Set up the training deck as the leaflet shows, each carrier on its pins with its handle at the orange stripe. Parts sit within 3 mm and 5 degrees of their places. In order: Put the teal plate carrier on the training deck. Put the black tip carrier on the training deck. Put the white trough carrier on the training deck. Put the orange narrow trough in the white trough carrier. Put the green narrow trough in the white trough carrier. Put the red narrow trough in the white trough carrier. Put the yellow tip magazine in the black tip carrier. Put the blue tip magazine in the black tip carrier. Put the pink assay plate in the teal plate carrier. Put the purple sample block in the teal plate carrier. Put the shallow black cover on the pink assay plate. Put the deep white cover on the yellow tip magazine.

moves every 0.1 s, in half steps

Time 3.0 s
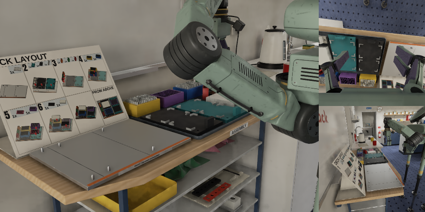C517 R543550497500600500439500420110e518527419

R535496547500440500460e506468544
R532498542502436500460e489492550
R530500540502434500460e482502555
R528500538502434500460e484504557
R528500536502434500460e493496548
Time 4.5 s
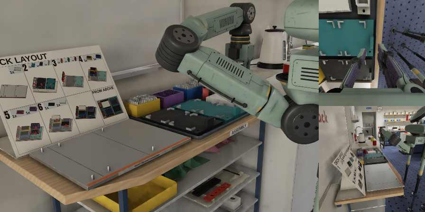C517 R568575529499600500574500432030e512531461

R503558506e479550519
R500534502e482542515
R500522500
R502522500
R500514500
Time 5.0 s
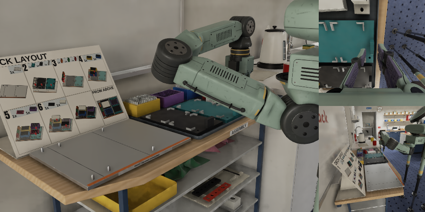C517 R568584529500600500573500432030e508540464

hold
R500500500
hold
R500502500
R500510502500500498500
R502522502
R502538502
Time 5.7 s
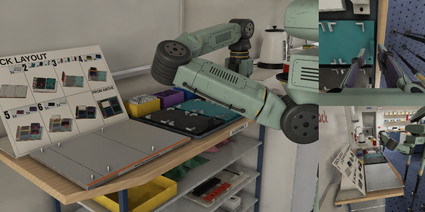C517 R568587530500600500573500432030e507541465

R500548502
R500540500
R500526500500500500476
R500512500
R500506500
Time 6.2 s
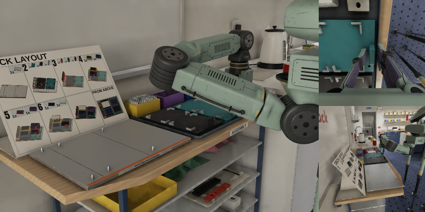C517 R568595530500600500573500432026e506545465

hold
hold
hold
R500488500
R500474498
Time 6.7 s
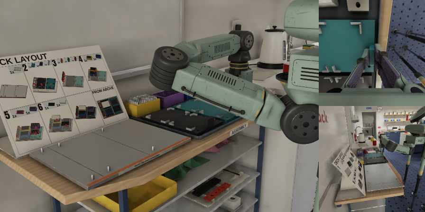C517 R568595530501600500573500432012e506544465

R495448495500500502500
R486426488503500504500
R465422465
R443432442
R427452426503498504500
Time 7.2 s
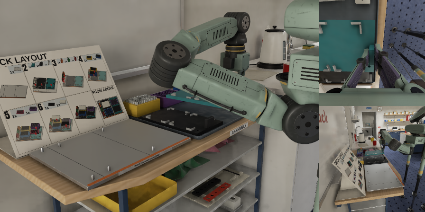C517 R561579523501600500573500432012e506541455

R417470417e500506375
R417486413503500506500e514500361
R414494411e526502357
R414498411e540500361
R417498413e553494367
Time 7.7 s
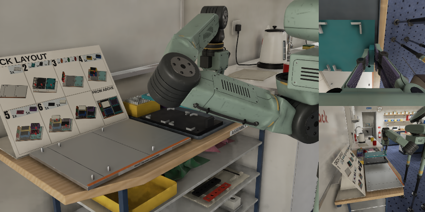C517 R539575501500600502573501432012e509543420

R417498413e559498378
R417498413503498506500e567498389
R415502413e576492398
R417508415e571496415
R421520418e567498430
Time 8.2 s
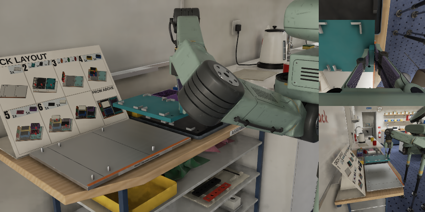C517 R516576478499600502573502432012e525543391

R429530427e551514444
R452538450501500504500e527526464
R472540472
R486536488
R495526497
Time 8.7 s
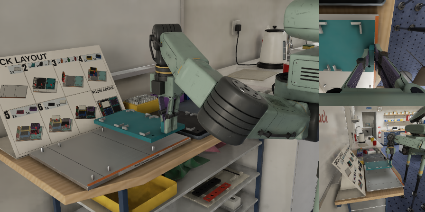C517 R505586466499600502574502432012e532549382

R500512500
R500502500
R500498500503500504500
hold
R500498502
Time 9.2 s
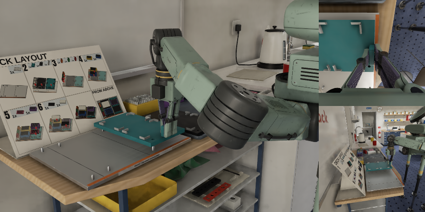C517 R504588466498600502573502432012e532550382

R498504502
R498512502
R500516500
R500516500
R500514500
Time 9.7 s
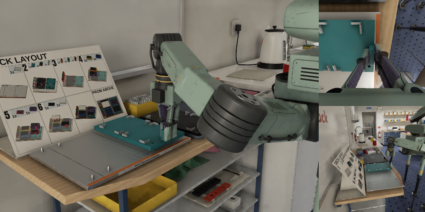C517 R504592467498600502573503432012e531552381

R500514500
R500508500
R500502500
hold
hold
R500504500500500500514
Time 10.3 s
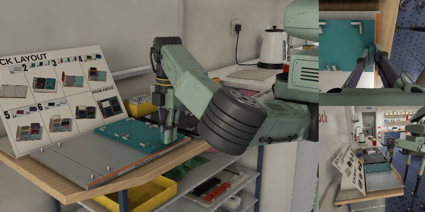C517 R504593467498600502573502432012e531553381

hold
hold
hold
hold
hold
R498496500
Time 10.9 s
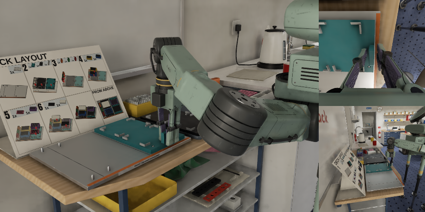C517 R505594466498600502573502432026e531553381

R498486502
R500466502
R505442503
R519438518498500498504
R543452542
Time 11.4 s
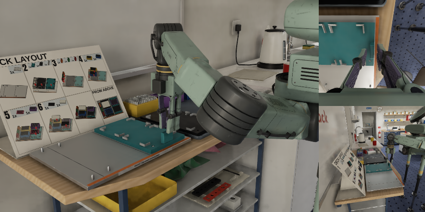C517 R505585467498600502574503432026e531547384

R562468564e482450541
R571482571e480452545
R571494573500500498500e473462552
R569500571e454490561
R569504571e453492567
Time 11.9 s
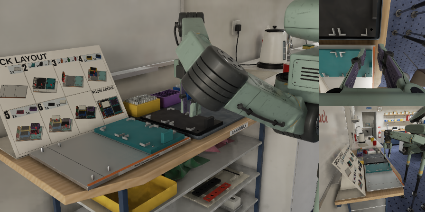C517 R524579485499600500574501432030e524537397

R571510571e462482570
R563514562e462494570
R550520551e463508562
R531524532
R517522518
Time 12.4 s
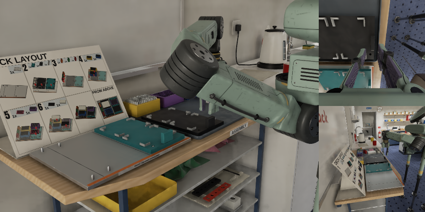C517 R538582499499600500573501432030e515535414

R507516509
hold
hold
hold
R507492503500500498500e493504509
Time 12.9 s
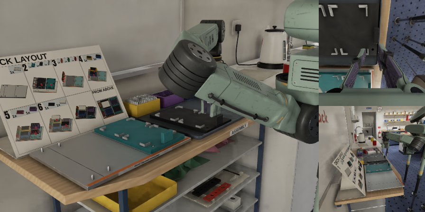C517 R539585501499600501573501432030e515536415

R516488510e485508522
R533500521e478512542
R544522528e481504549
R536542523
R516552510
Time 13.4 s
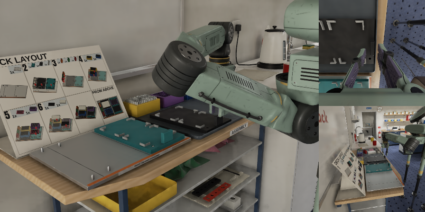C517 R547588506500600500573500432030e511537424

R504546501
R500530500500500498477
R500516500
R500508500
hold
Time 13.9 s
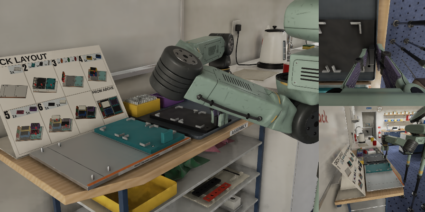C517 R548596506501600499573499432017e509540424

hold
hold
hold
hold
R500486500502500502500
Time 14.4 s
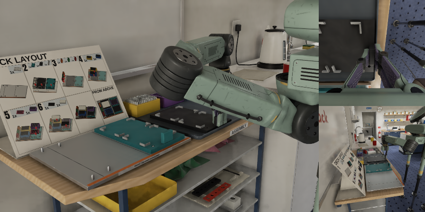C517 R548596506501600500573499432012e509540424

R498470500
R493444493
R481424482
R457420458
R434430433503500506500
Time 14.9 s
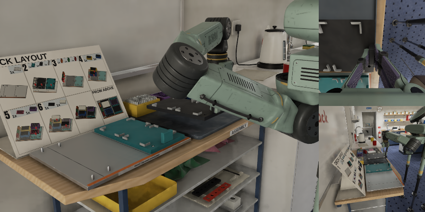C517 R545583503501600500573499432012e512538418

R417456417e529534405
R412476412503500504500e548524396
R410490410e571500393
R410494408501500506500e575498404
R410496408501498508500e573500417
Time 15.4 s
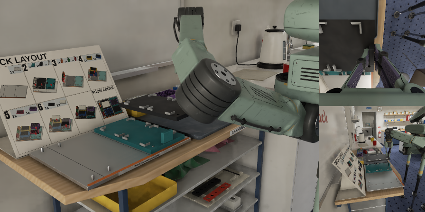C517 R520575479501600501573500432012e524543393

R410498410e571496431
R408498406e566496442
R410498408503500506500e550506456
R408502408e549498463
R410506410e534504473
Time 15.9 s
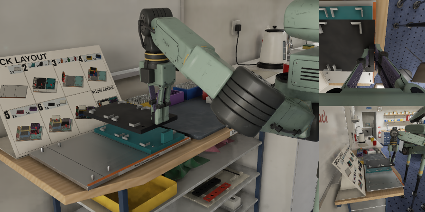C517 R496575456500600503573502432012e538543379

R414516411e519518479
R422528420e516514484
R443538444e518502487
R465542465e514506488
R481540482e508514489
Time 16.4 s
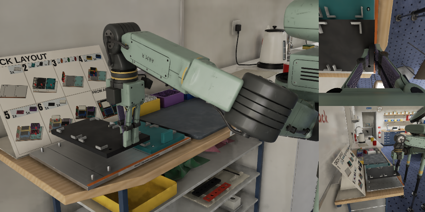C517 R479583439500600502573502432012e542545376

R491530495
R498514500
hold
hold
R501504504
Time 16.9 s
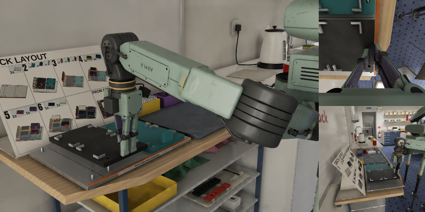C517 R477588437499600502573502432012e542547375

R503512504503500504500
R503516504
R500516500
R500514500
R500514500
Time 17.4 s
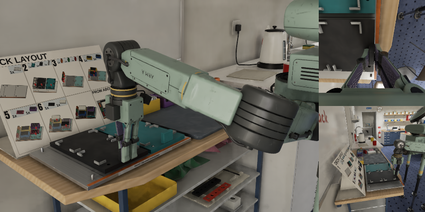C517 R478592438498600502573503432012e542549374

hold
R500500502
hold
hold
R500502502500500500514
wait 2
